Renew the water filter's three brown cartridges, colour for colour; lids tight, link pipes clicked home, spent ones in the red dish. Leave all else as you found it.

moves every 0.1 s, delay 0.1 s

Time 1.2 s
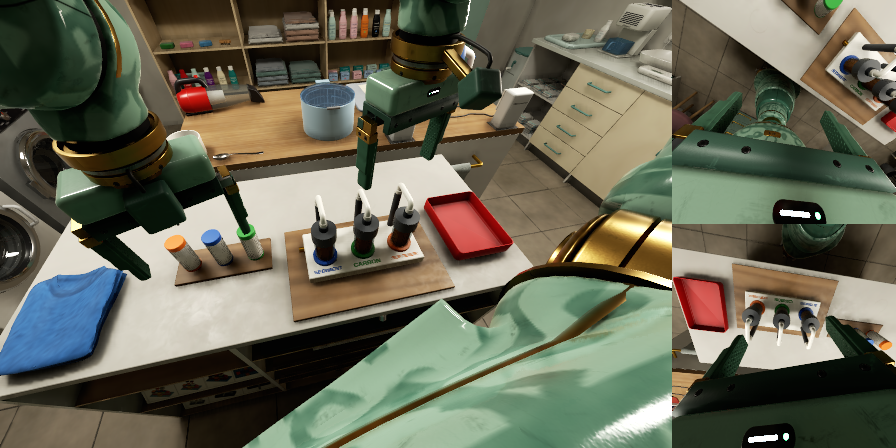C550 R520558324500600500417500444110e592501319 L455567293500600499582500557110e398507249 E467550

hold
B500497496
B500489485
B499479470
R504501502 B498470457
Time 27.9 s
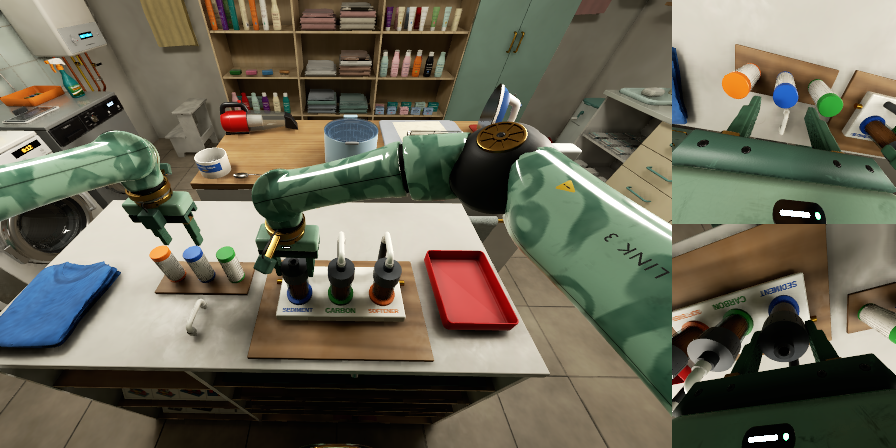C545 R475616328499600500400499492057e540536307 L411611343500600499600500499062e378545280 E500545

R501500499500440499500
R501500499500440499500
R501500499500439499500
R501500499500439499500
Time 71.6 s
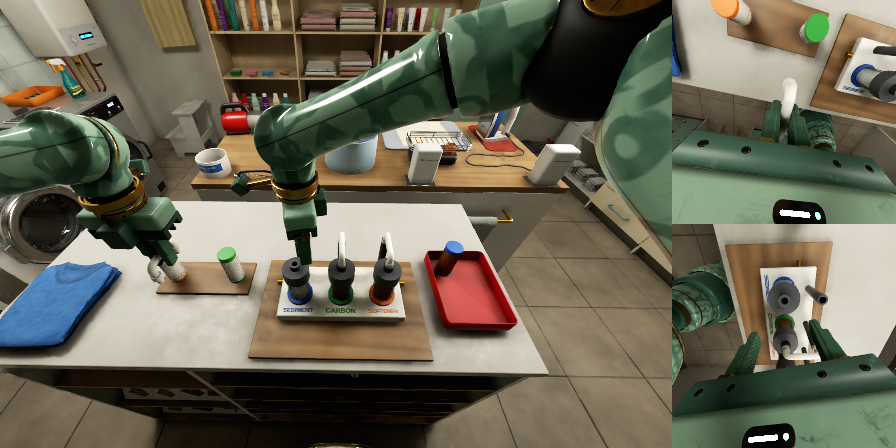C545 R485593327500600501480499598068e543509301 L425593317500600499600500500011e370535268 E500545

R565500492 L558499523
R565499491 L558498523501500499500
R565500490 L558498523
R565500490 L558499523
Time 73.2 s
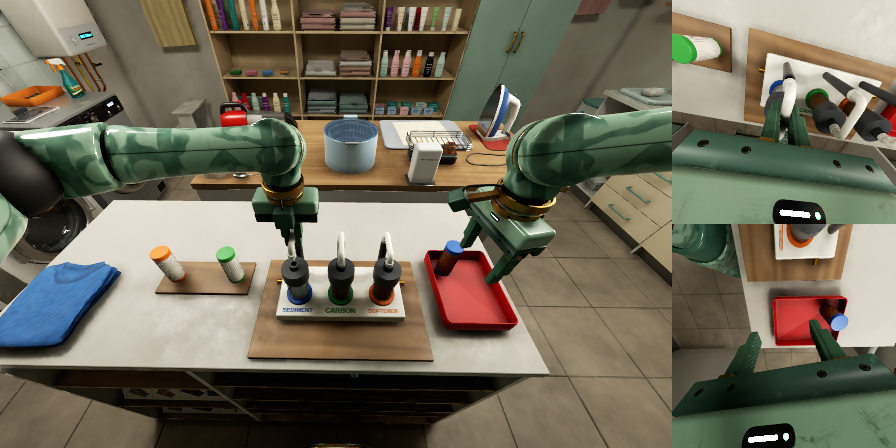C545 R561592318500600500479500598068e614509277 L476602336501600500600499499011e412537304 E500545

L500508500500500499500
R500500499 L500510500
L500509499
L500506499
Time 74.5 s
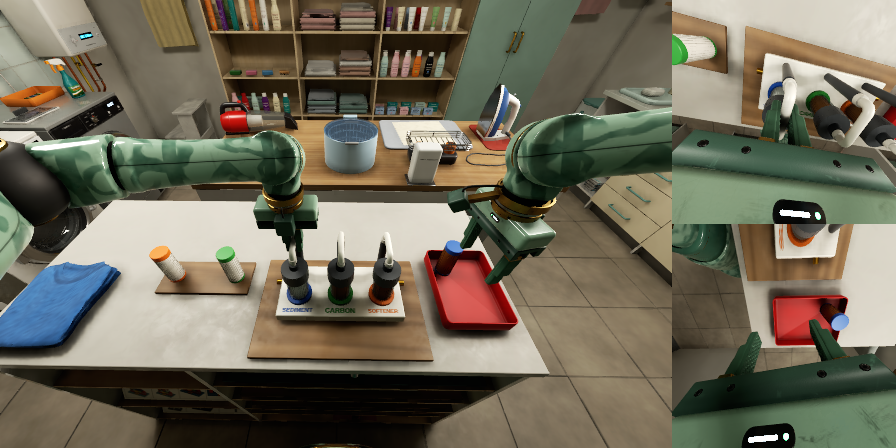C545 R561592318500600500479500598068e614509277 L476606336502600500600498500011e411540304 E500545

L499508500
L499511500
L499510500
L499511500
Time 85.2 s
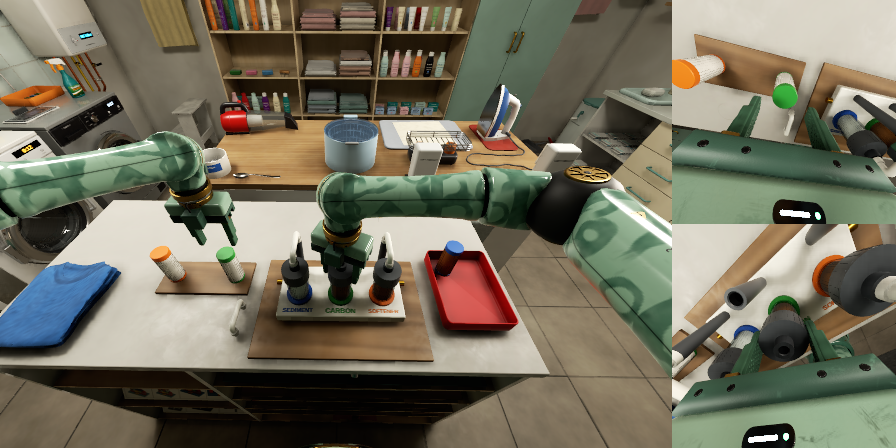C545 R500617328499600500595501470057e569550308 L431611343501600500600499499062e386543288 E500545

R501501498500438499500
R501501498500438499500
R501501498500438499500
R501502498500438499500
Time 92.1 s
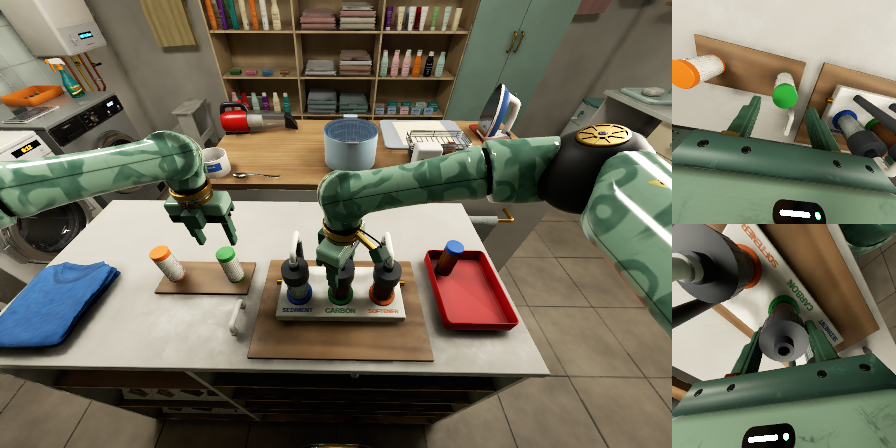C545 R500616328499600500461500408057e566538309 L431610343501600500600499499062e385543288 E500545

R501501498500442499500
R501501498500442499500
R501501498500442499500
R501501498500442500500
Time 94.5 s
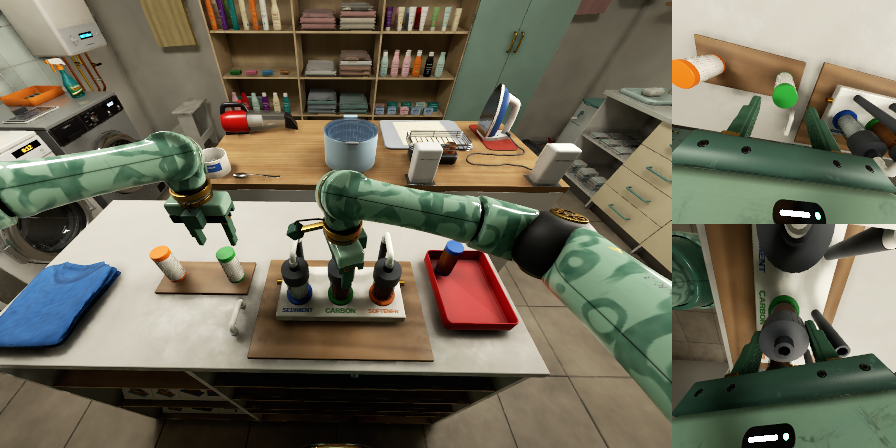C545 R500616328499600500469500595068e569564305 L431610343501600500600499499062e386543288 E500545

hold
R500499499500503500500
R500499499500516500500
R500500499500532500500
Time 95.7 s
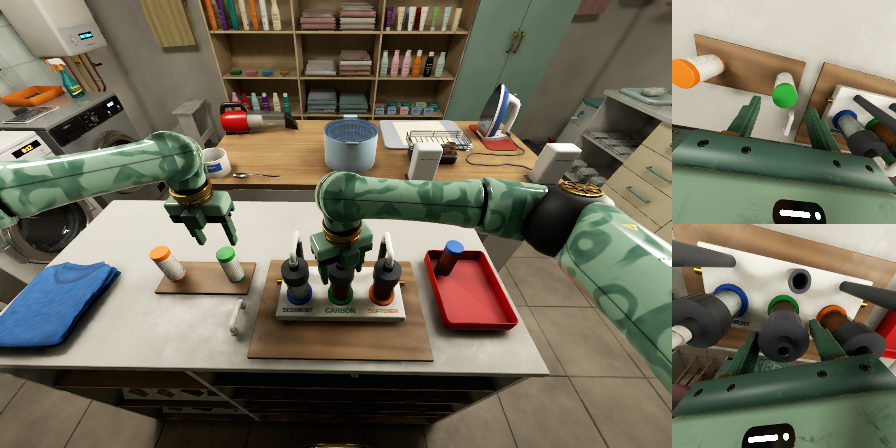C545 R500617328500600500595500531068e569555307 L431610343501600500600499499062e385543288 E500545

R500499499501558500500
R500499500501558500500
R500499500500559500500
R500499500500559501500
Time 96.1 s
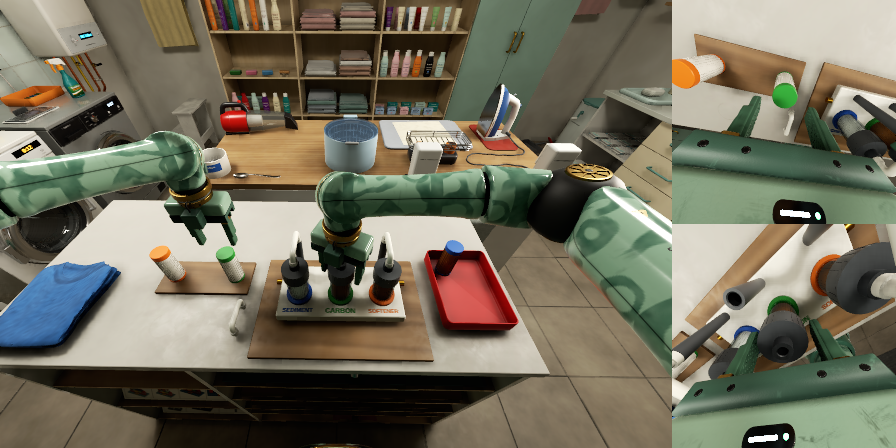C545 R500617328500600500586500448068e569549308 L431610343501600500600499499062e385543288 E500545

R500499499500558500500
R501499499500559500500
R500499500500558500500
R500500500500559500500
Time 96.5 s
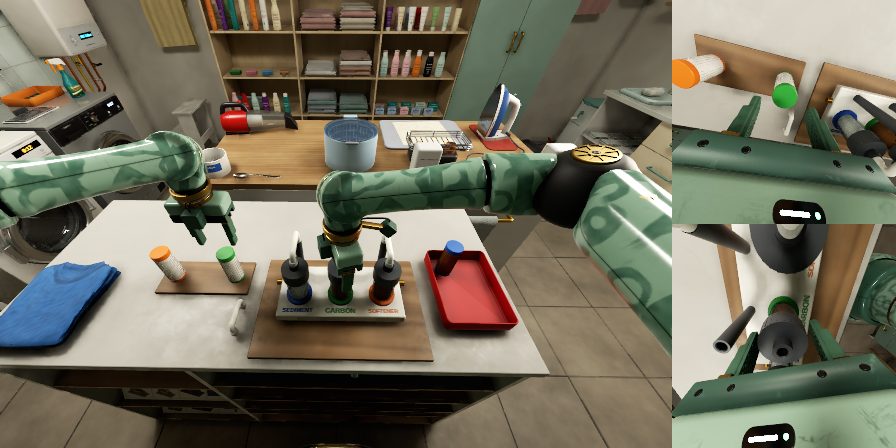C545 R500617328500600500518500402068e568544309 L431610343501600500600499499062e385543288 E500545

R500500500500559500500
R500499499501559500500
R500499499501558500500
R500499499500558501500
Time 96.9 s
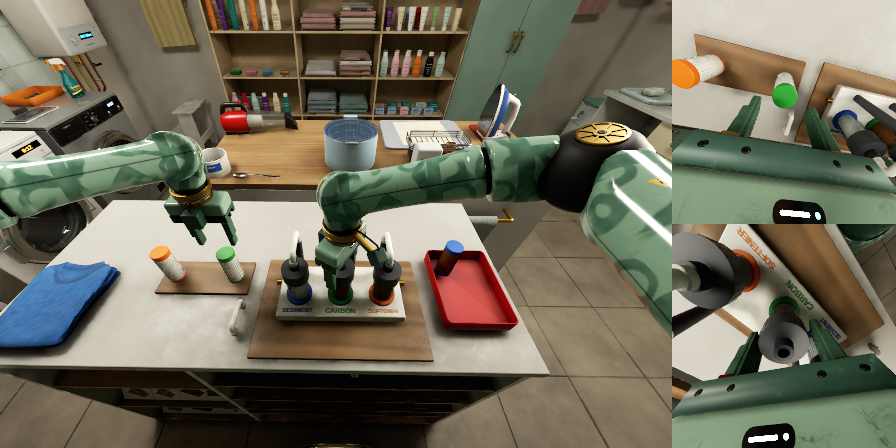C545 R500617328500600501437500422068e566538309 L431610343501600500600499499062e385543288 E500545

R500499500500558501500
R500499500500559500500
R500499499500558500500
R500499500500559500500
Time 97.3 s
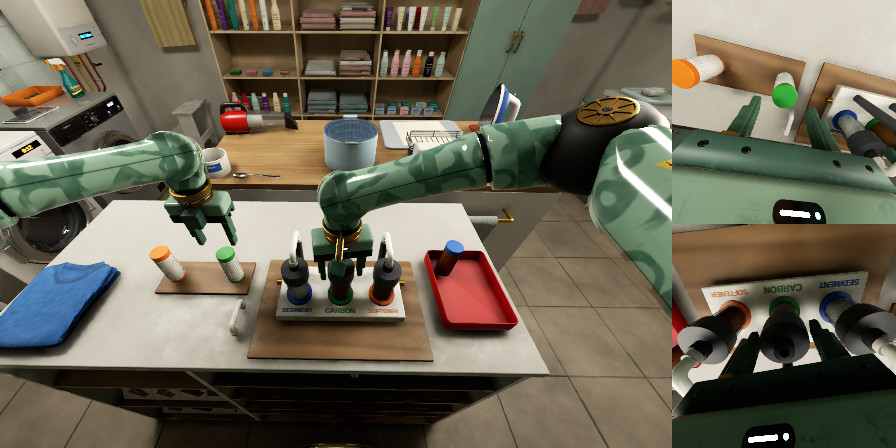C545 R500617328500600500400500497068e563531309 L431610343501600500600499499062e385543288 E500545

R500499499500558501500
R500499500500557501500
R500499499500550500500
R500499500500541500500
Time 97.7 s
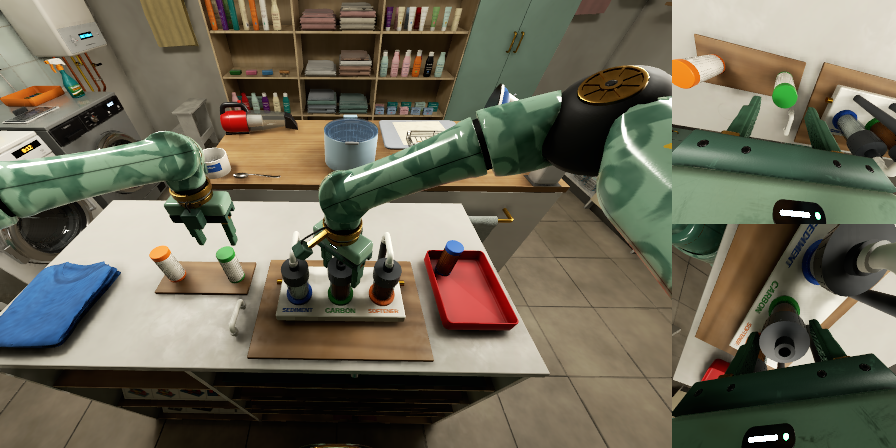C545 R500617328499600500430500572068e559525308 L431610343501600500600499499062e385543288 E500545

R500499500500524500500e493489497
R501500500500509500460
R501499499500501500460
R500499499500499500460
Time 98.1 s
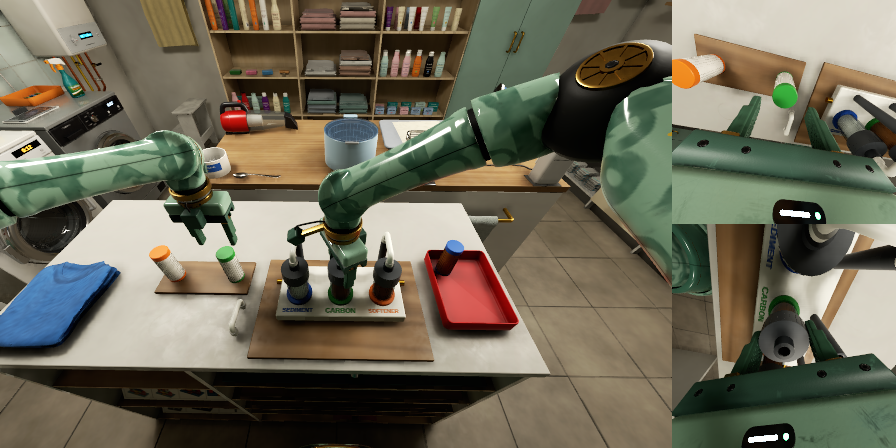C545 R500616328500600500455500589056e556520307 L431610343501600500600499499062e385543288 E500545

R500499499500499500490
R500499499500497500490
R500499499500483500490
R500499499500467500500
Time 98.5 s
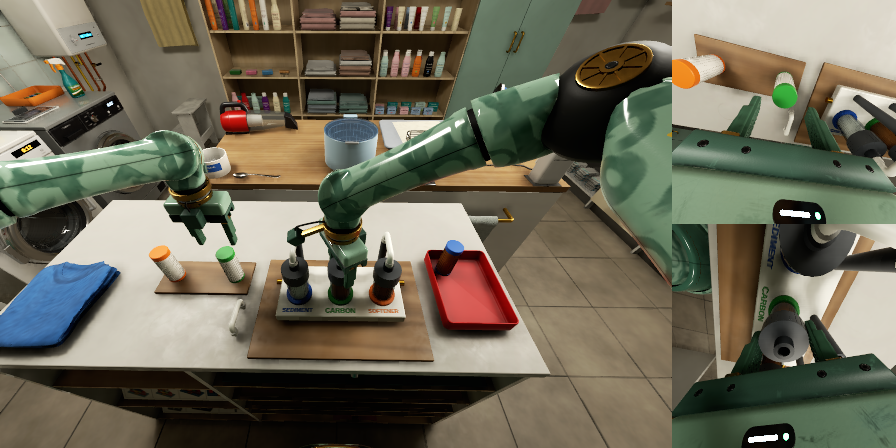C545 R500616328500600500451500587056e556521307 L431610343501600500600499499062e385543288 E500545

R500499499500452500500
R500499499500444500500
R501499499500441500500
R501500498500440500500
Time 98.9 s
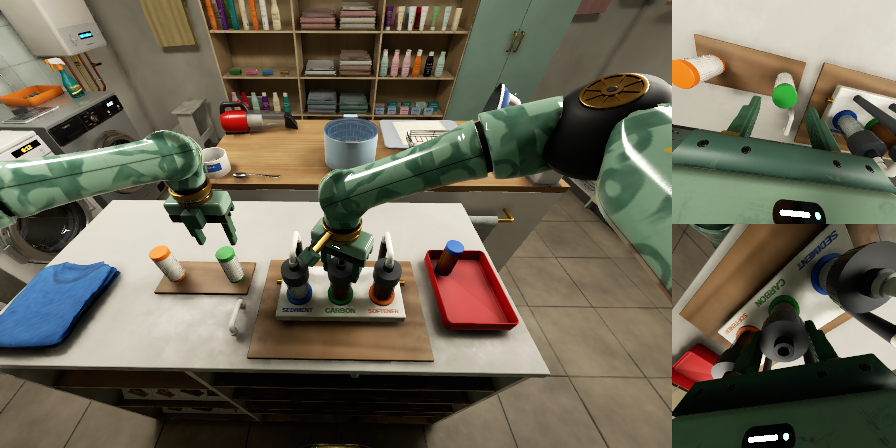C545 R500616328500600500406500534056e561526308 L431610343501600500600499499062e385543288 E500545

R501500498500439500500
R501500498500439500500
R501500498500439499500
R501500498500439499500
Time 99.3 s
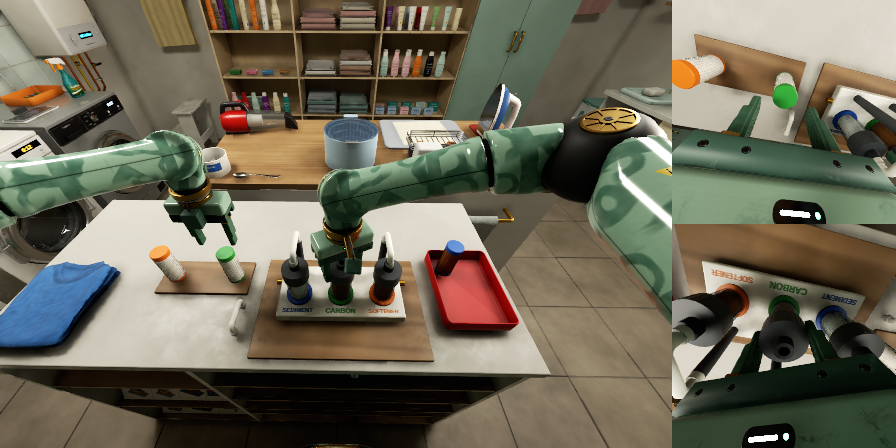C545 R500616328499600500414500449056e565534309 L431610343501600500600499499062e386543288 E500545

R501500498500439500500
R501500498500439499500
R501500498500439499500
R501500498500439500500
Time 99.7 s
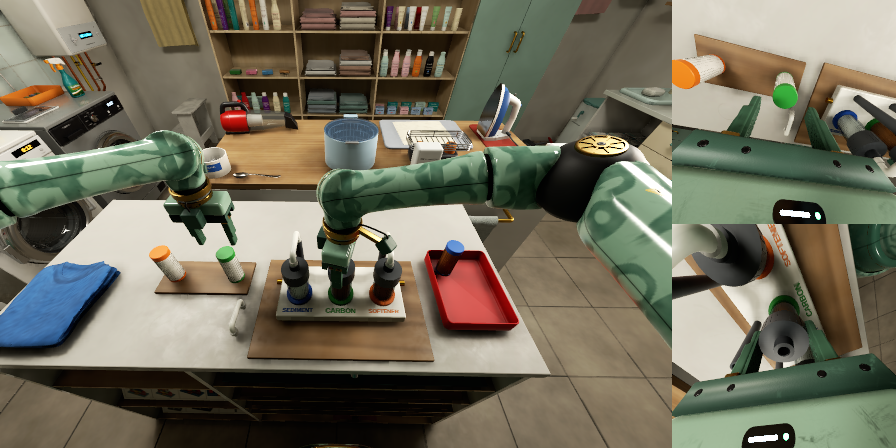C545 R500616328499600500486500401056e568541309 L431610343501600500600499499062e386543288 E500545

R501500498500440499500
R501500498500439499500
R501500498500439500500
R501500498500439499500
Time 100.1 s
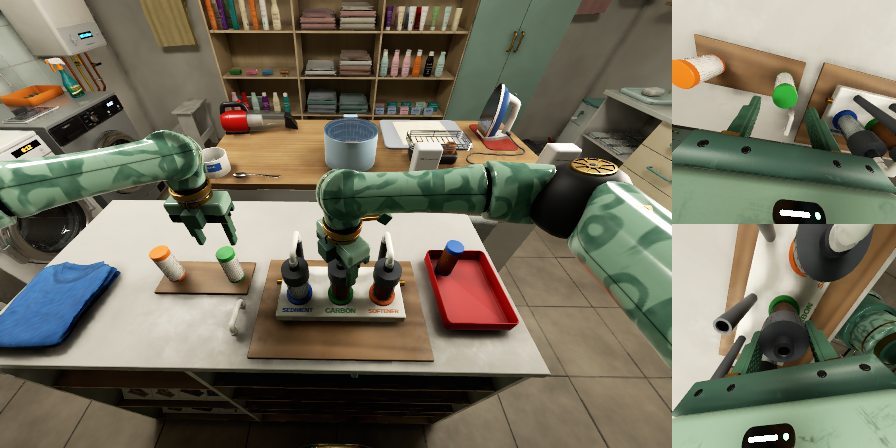C545 R500616328499600500568501426056e569547308 L431610343501600500600499499062e385543288 E500545

R501500498500440499500
R501500498500439499500
R501500498500439499500
R501500498500439499500
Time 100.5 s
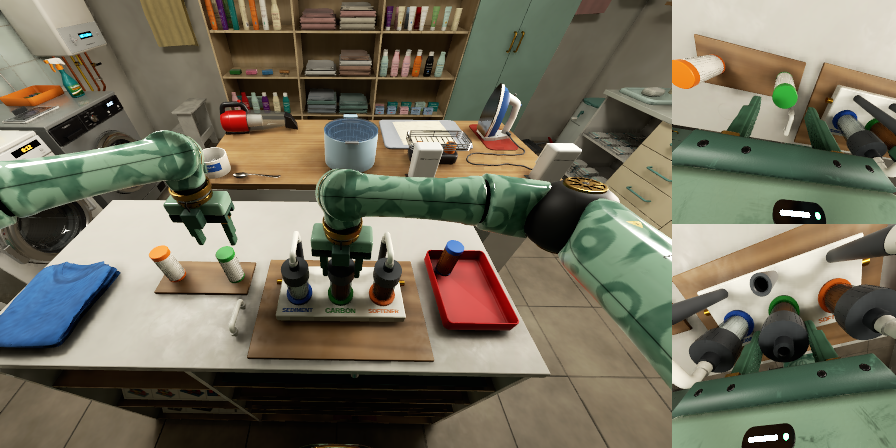C545 R500615328499600500600501505056e570553307 L431610343501600500600499499062e385543288 E500545

R501500498500439499500
R501500498500439499500
R501500498500439499500
R501500498500440499500
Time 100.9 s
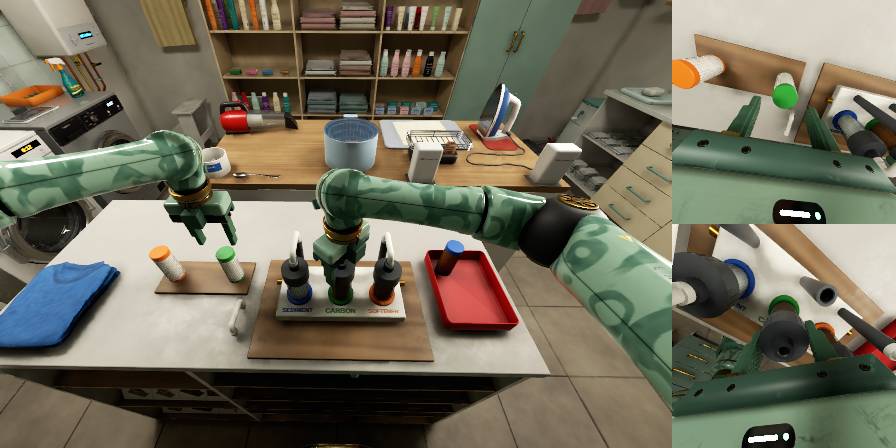C545 R500615328499600500559500581056e570559306 L431610343501600500600499499062e386543288 E500545

R501500498500439499500
R501500498500442499500
R500500497500453499500e495517494
R499499496500467499500e485544483
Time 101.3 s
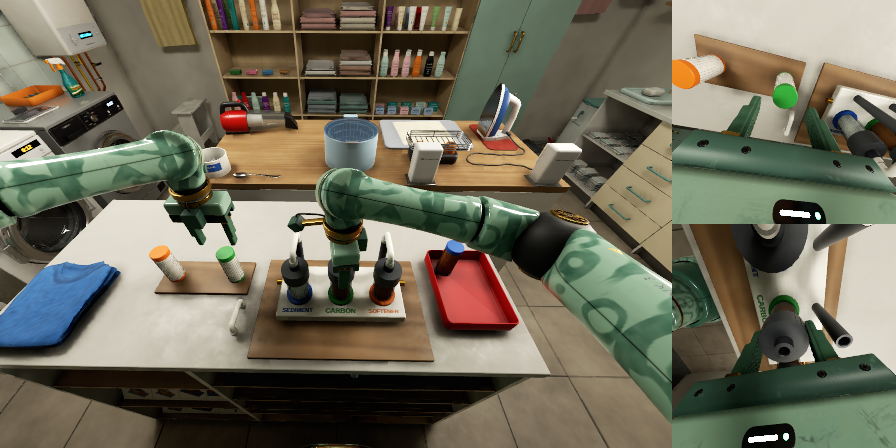C545 R500615328499600500479500598056e570564305 L431610343501600500600499499062e386543288 E500545

R499500496500475499500e471566470
R500502497499482500500e471555471
R500502497
R500499497
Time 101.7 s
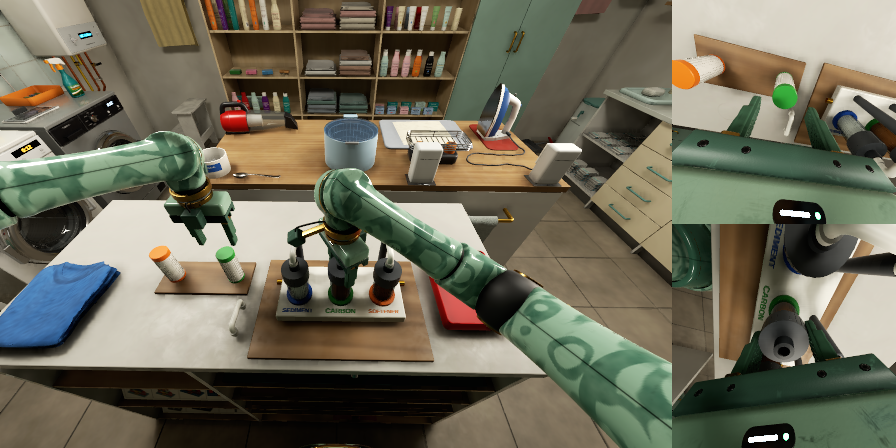C545 R500615328499600500449499586056e561585295 L431610343501600499600499499062e386543288 E500545

R500497497
R500496497
hold
hold
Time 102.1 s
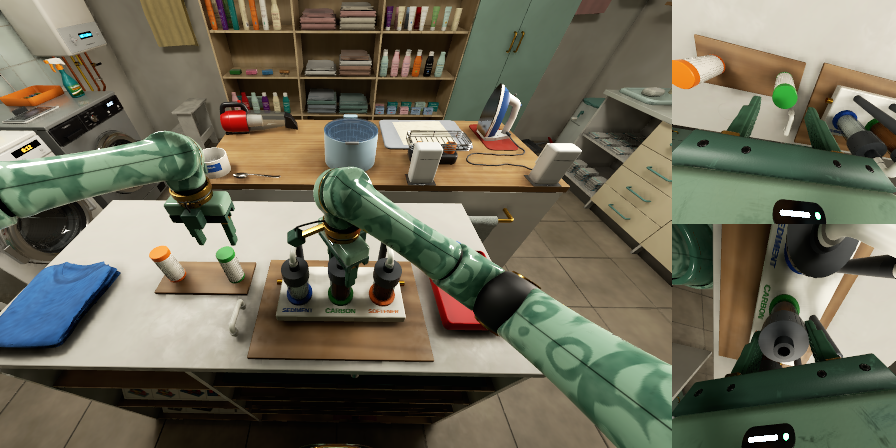C545 R500614328499600501448499586056e561585295 L431610343501600500600499499062e386543288 E500545

hold
R500489497
R500480496
R499479488500506500500 L501499499
R499486476500513500500
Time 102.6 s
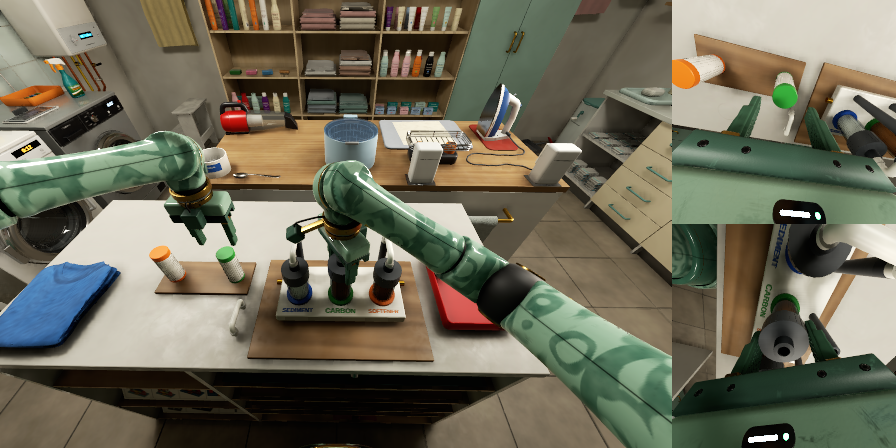C545 R500611327499600501448499586056e562581297 L431610343501600500600499499062e385543288 E500545

R499495458500521500500e516489504
R499504446499527500500e516495501
R499517448499526500500e511506495
R500530460499520500500
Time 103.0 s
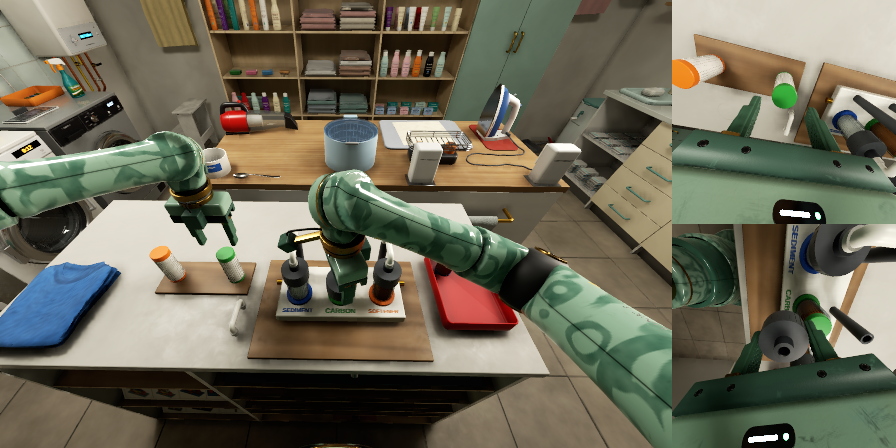C545 R500608312500600501474499596056e568577299 L431611343501600500600499499062e386543288 E500545

R500547476499512500500
R500558489
R500558496e496548459
R500552498e495540461
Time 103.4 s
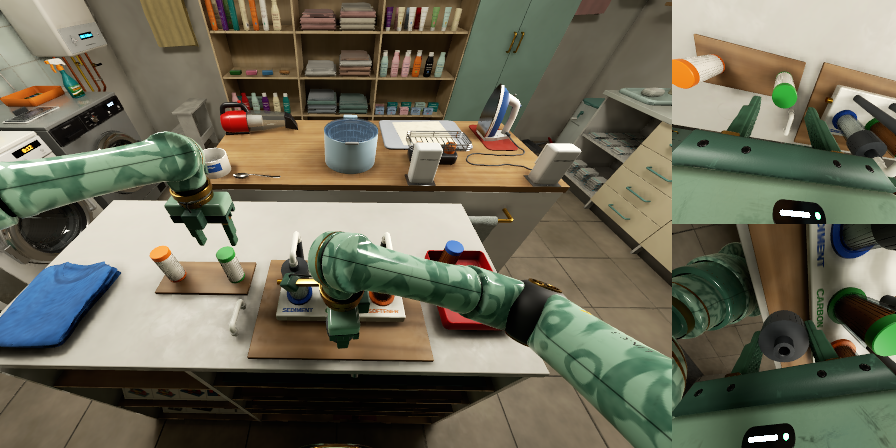C545 R500626301500600500493500600056e570590291 L431611343501600500600499499062e386543288 E500545

R500538499e496526472
R500522500
R500510500
R500503499500500500510
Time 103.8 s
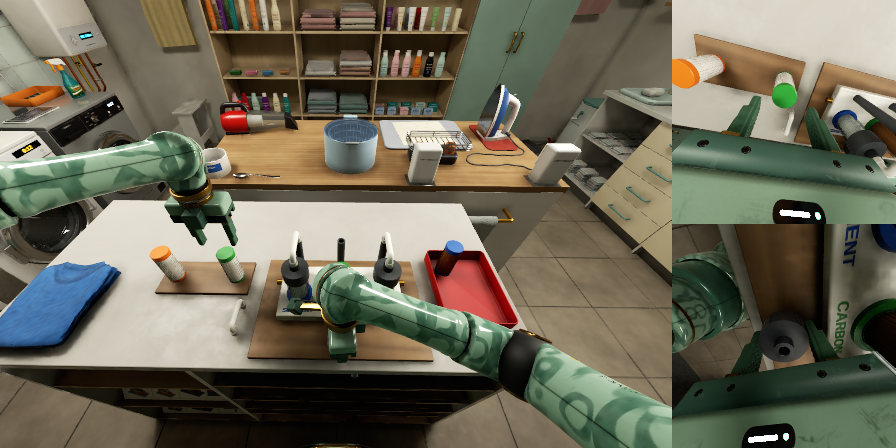C545 R500643301500600500493500600056e568601279 L431611343501600500600499499062e386543288 E500545

hold
hold
hold
R500498500
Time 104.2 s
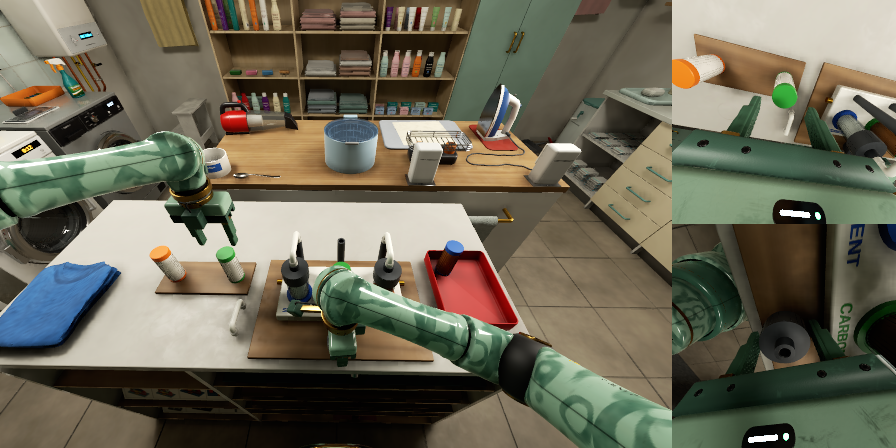C545 R500644301500600500493500600066e568602278 L431611343501600500600499499062e386543288 E500545

R500492500
R500483500
R500469501
R500456501
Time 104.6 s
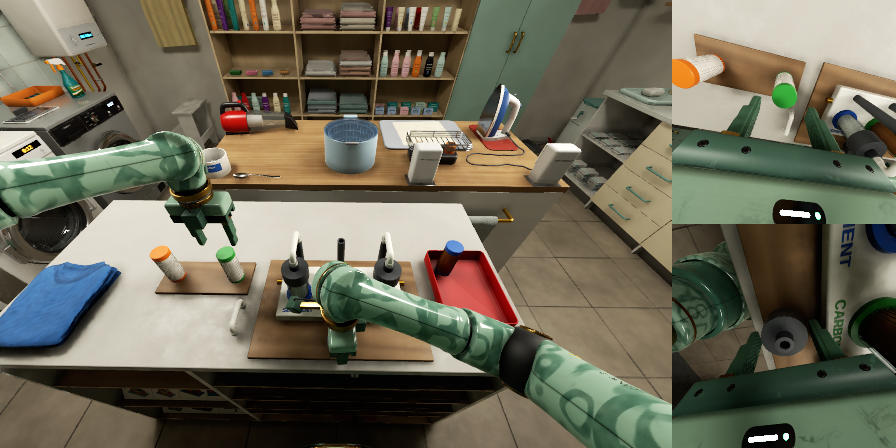C545 R500639301500600500493500600066e568600280 L431611343501600500600499499062e386543288 E500545

R500446501500500500500
R500443501
R500447506
R500454512499500500497
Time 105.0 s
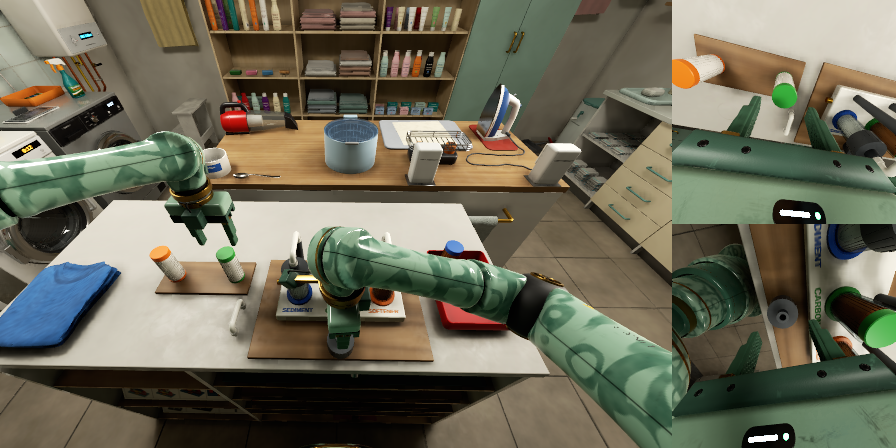C545 R500617302500600501493499600066e570585294 L431611343501600500600499499062e386543288 E500545

R500466525
R500478538e498477511
R501489546500500500497e494489506
R501495547
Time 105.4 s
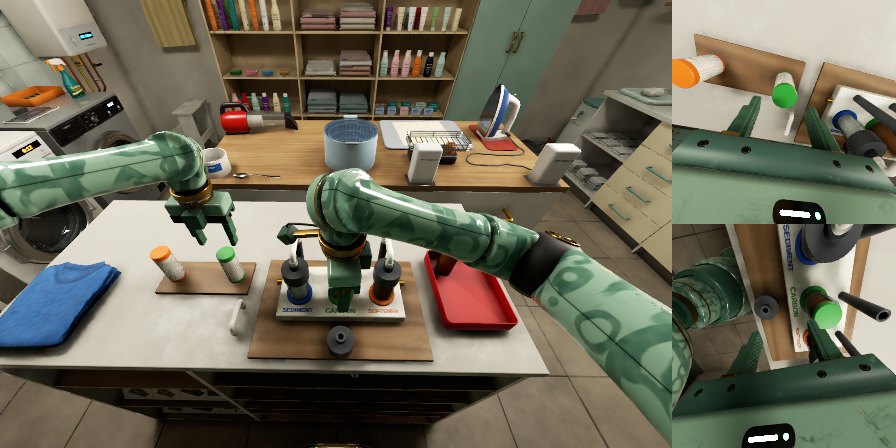C545 R500605314500600500493500600060e569571302 L431611343501600500600499499062e386543288 E500545

R501499536
R501499524
R500499511
hold
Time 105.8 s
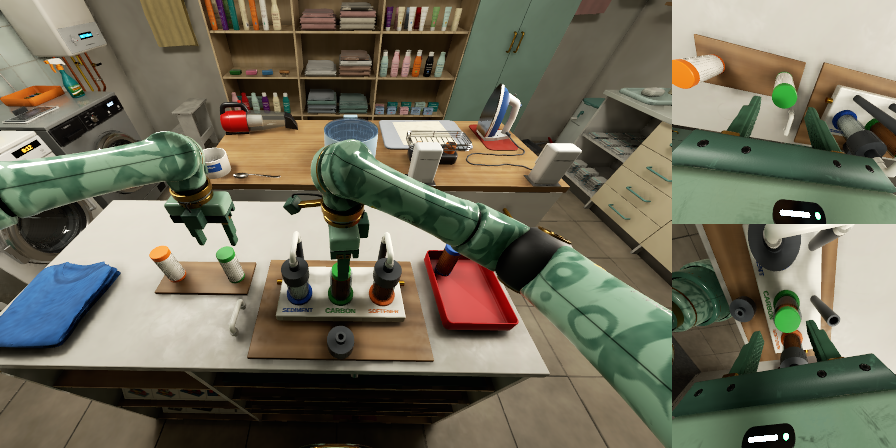C545 R500604327500600500493500600060e566570303 L431611343501600500600499499062e386543288 E500545

R500500500
hold
L500501499500500500497
R500505500 L500505499
R500511500 L501511499
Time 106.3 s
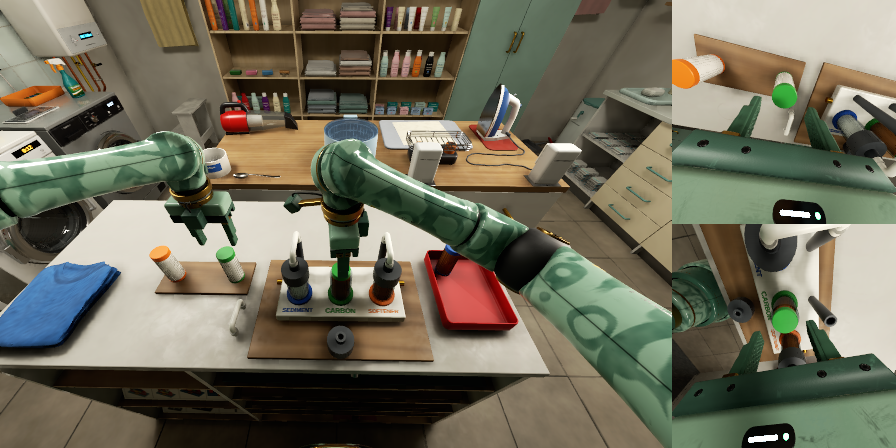C545 R500604328500600500493500600060e565570303 L431611343501600500600499499059e386543288 E500545

R500518500 L501519500
R500522501 L501525500
R500520500 L501522499
R500515499 L501516499
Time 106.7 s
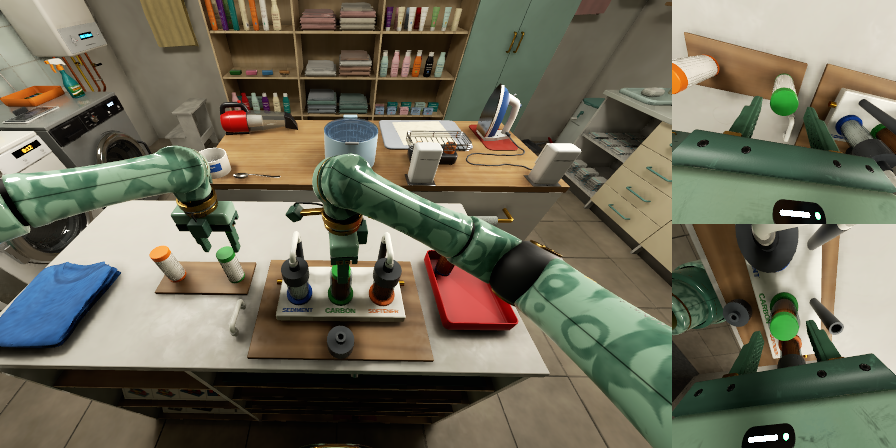C545 R500611328500600500493500600060e565576300 L431618343501600499600499500059e386547289 E500545

R500507499 L500507499
R500502500500500500460 L500502499501499500460
R500500500500500500460 L500499500501499500460
R500500499500500500460 L500500500500500500460
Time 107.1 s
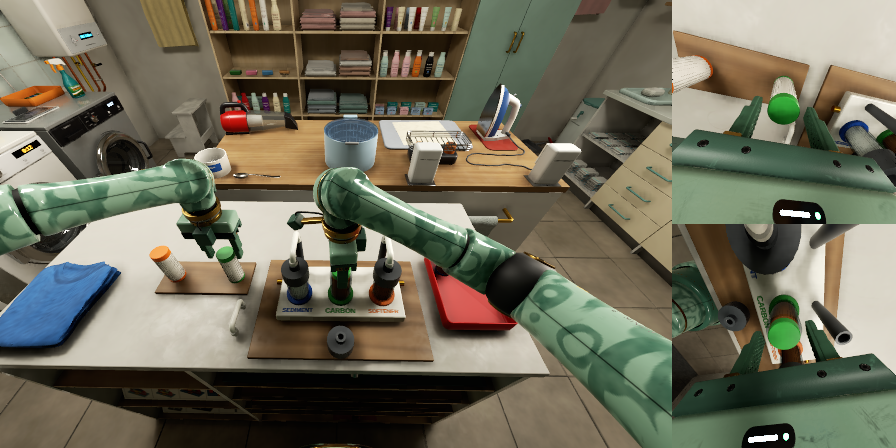C545 R500615328500600500493500600043e564579299 L431622343501600500600499500048e387549289 E500545

R501500499500500500490 L500500500500501500490
R501498499500500500490 L500498500500500500490
R500491500500500500490 L500490499500500500490
R500480500 L500478500
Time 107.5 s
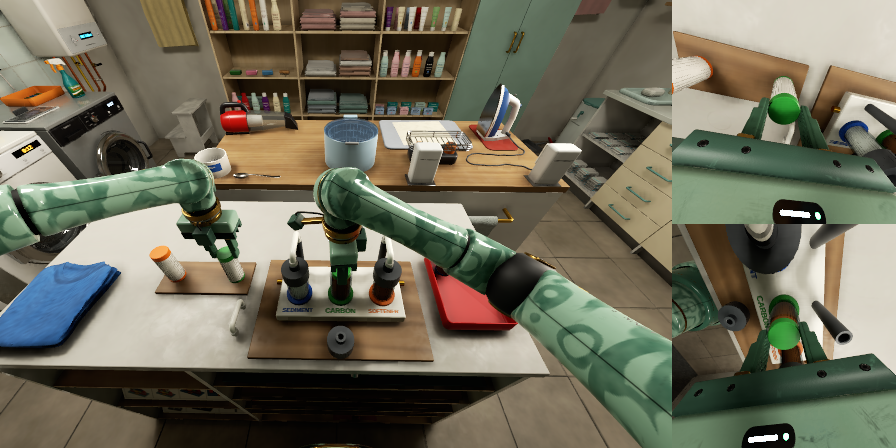C545 R500615328499600500493500600041e564579299 L431622343501600500600499500041e387549289 E500545

R500464500 L500459499
R500450500e503462516 L500444499
R500445499 L501438498
R502451496 L503441496
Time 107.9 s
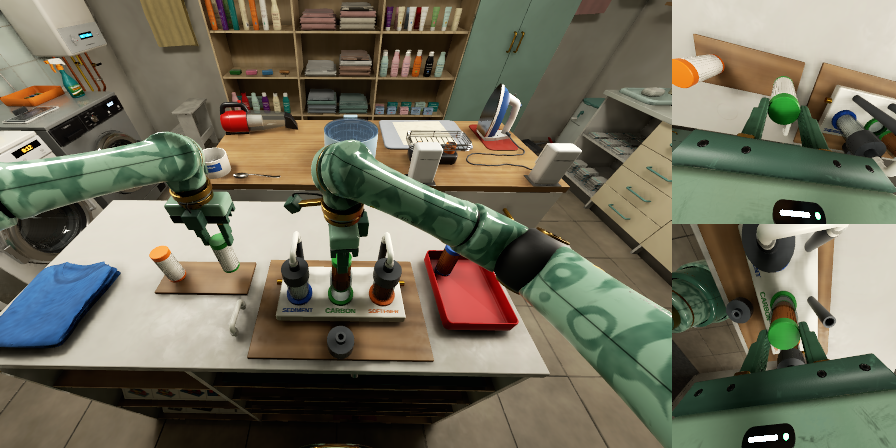C545 R500602328500600501492499600041e565568304 L431607343501600500600499500041e385542288 E500545

R509467485 L513457487
R518484472 L525476475
R527495461500502500500 L537491463
R535500459499506500500 L543497455500500500500
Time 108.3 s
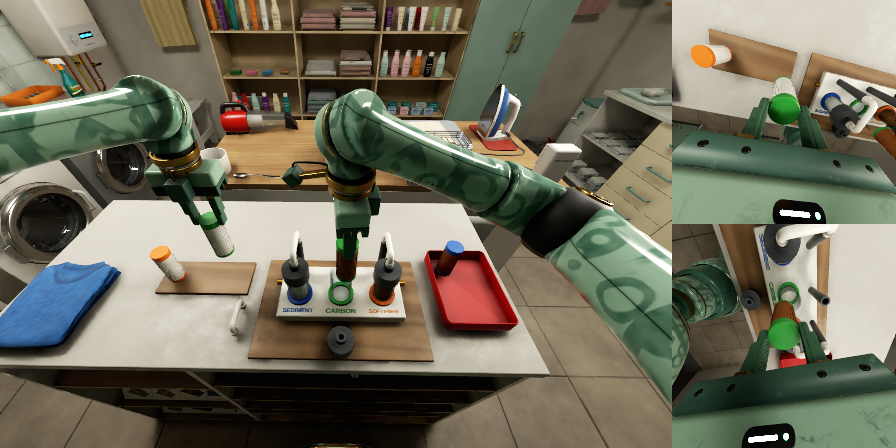C545 R504588322500600501492499600041e572556307 L436590338501600500600499500041e385532287 E500545

R546502470499514500500 L547500451
R555503485499522500500e555498479 L548501453
R560504498499525500500e555500473 L552501460
R561506505499524500500e552501468 L556501469
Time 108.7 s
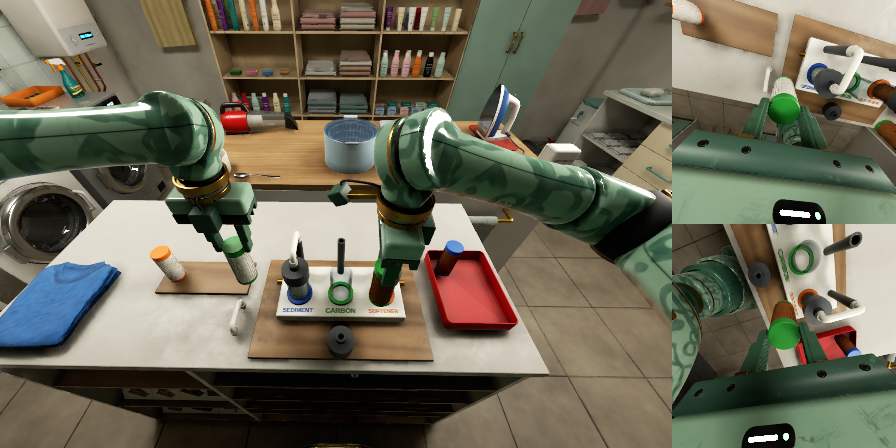C545 R522588311499600501511499599041e592554301 L455589319500600501600500500041e389528290 E500545

R561508511499521499500e547503466 L561500479
R560510516500517499500 L563500490
R558511521500513499500 L561500505
R556511524500510500500 L555500520
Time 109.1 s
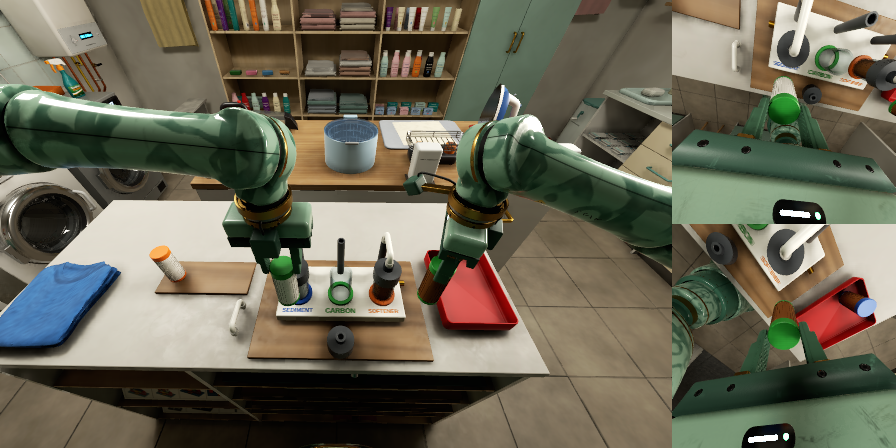C545 R547591315499600500540500592041e611555287 L478589311500600499600500500041e408524301 E500545

R556512525500509499500 L545500533
R556513525500509499500 L534500540
R556513525501509499500 L522503532
R554514524501509499500 L512505518
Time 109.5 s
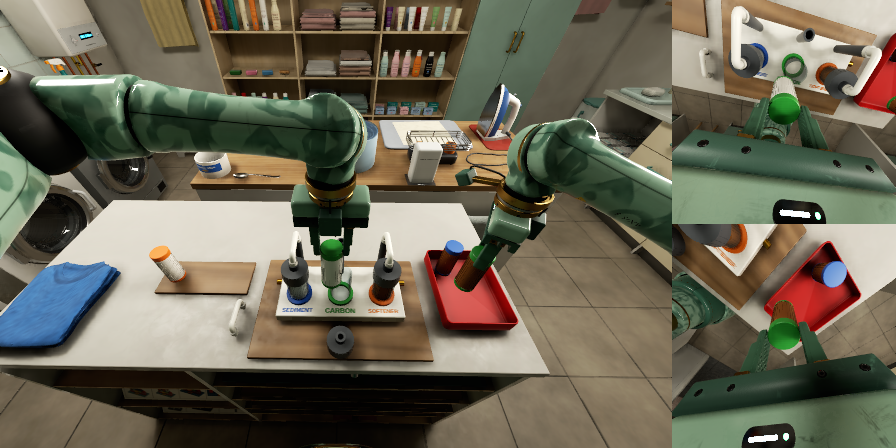C545 R570596326499600500553501585041e620558276 L497590323500600499600500500041e428525307 E500545

R545520520501507499500 L505503507
R533527514500505499500
R518527507
R507522503
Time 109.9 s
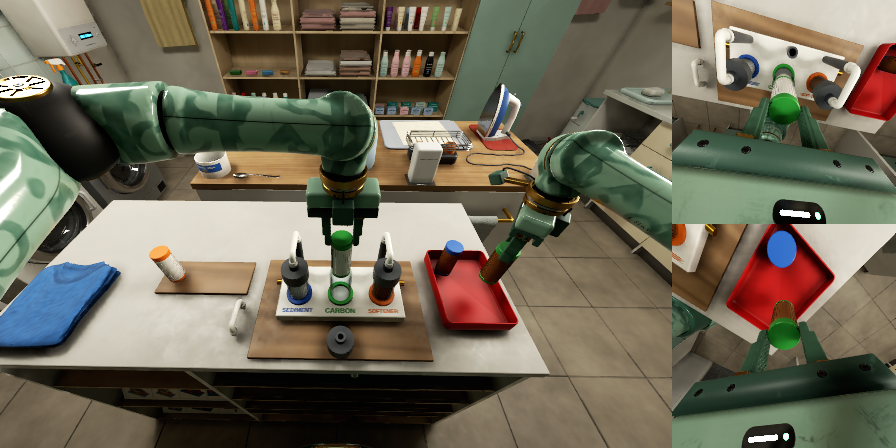C545 R588605335499600500561501579041e622562272 L501591328500600500600500500041e431527308 E500545

R500513500501500500500
R499504499
hold
hold
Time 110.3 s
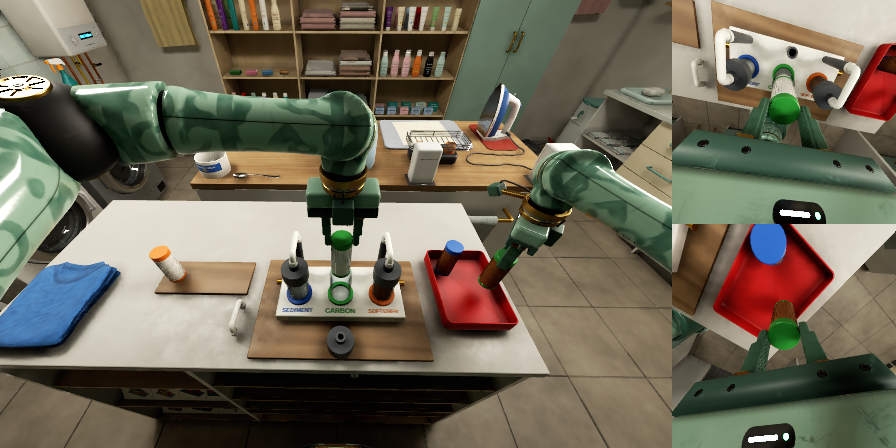C545 R590611336500600500562500579041e622565271 L501591328501600500600499500041e431527308 E500545

L500504499
L500508499
L500510498
L500508499
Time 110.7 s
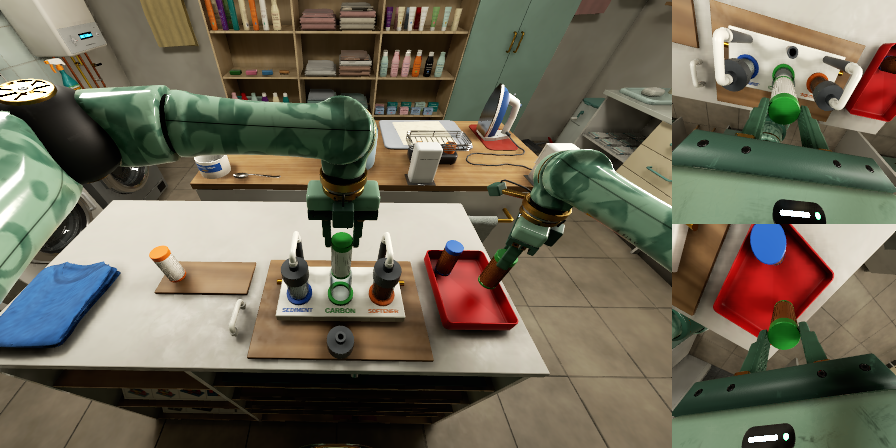C545 R590611336500600500562500579041e622565271 L501593328501600500600499500041e432528308 E500545

L500505499
hold
hold
hold
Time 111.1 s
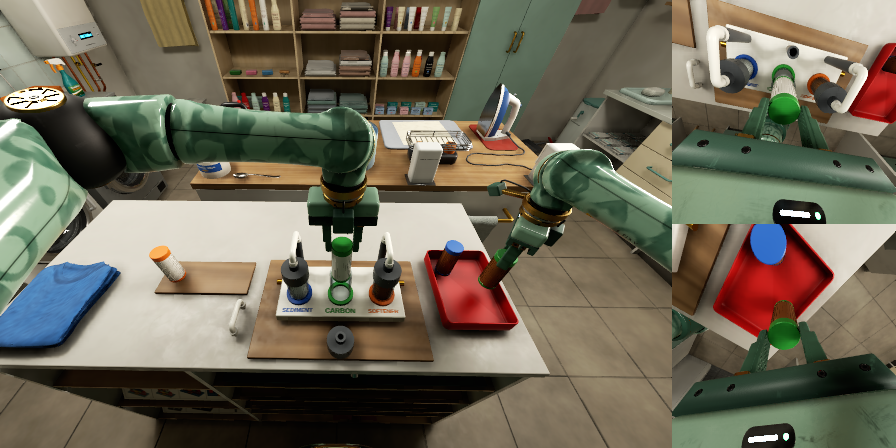C545 R590611336500600500562500579041e622565271 L501595327501600500600499500041e432530308 E500545

L499506500e500508501
R499501500 L499514500
R498506501 L499525500
R497512501 L500533500
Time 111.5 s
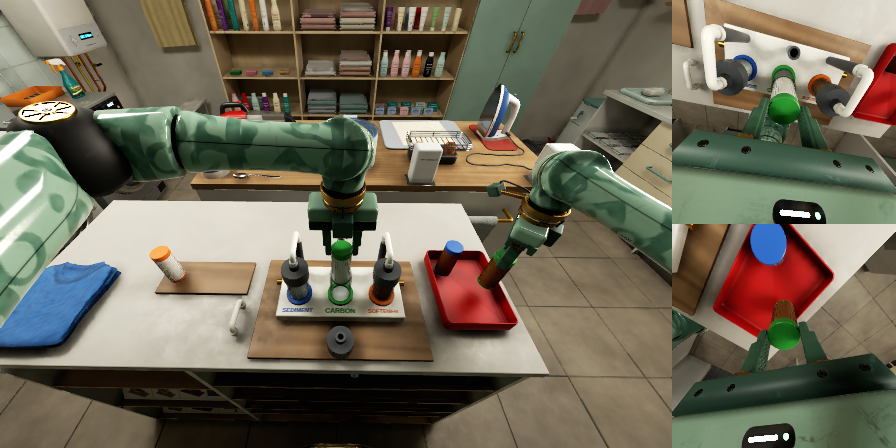C545 R590612336500600500562500579041e622565271 L501599328501600500600499500041e431533308 E500545

R498519500 L500535500
R499523500 L500532500
R500521499 L499525499
R500514499 L500516499
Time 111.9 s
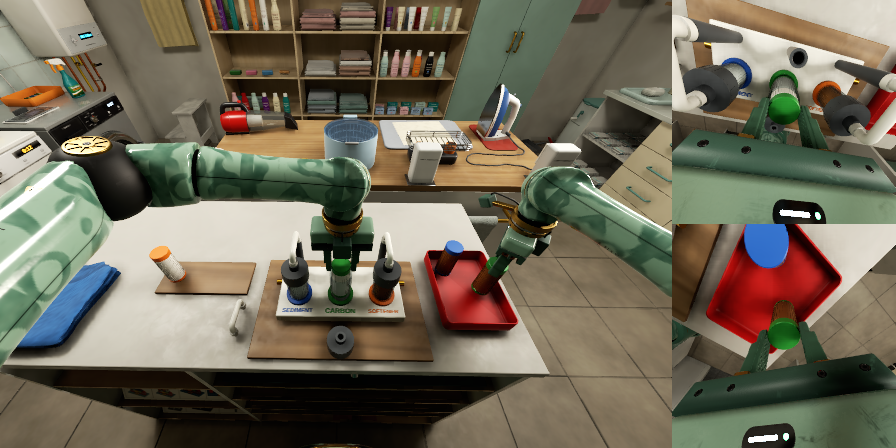C545 R589620336499600500562500579041e620569270 L501614328500600500600500500041e432542309 E500545

R500506499 L500506499
R500501499500500500513 L500502499500500500515
hold
hold
